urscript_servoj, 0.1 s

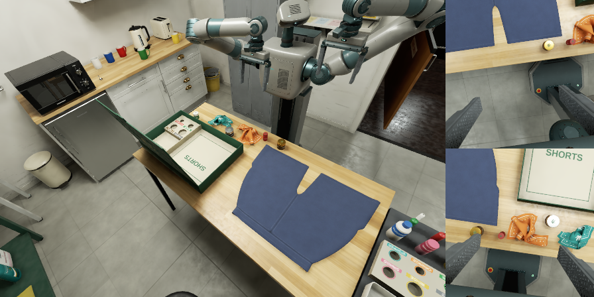R joints 124 15 -77 115 -59 96 -75, 393 15 398, 14 0 -99, 0 -100 0, 128. L joints 19 134 23 122 -30 98 -142, 270 351 482, 0 0 -100, 0 -100 0, 128. Torso joints 673. Base. Camera 1166 576 978, -45 -50 -74, -66 75 -11
servoj([2.1599, 0.2541, -1.3388, 2.0001, -1.0356, 1.6821, -1.3129]) # right
rq_move(0) # right
servoj([0.3327, 2.3319, 0.4080, 2.1268, -0.5279, 1.7108, -2.4708]) # left
rq_move(0) # left
set_torso([0.673])
set_base([0.000, 0.000, 0.0000])

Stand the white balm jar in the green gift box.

servoj([2.1534, 0.3231, -1.3949, 2.1285, -1.2392, 1.6558, -1.2996]) # right
servoj([0.3336, 2.3296, 0.4062, 2.1281, -0.5300, 1.7111, -2.4709]) # left
set_base([0.000, 0.000, 0.0002])
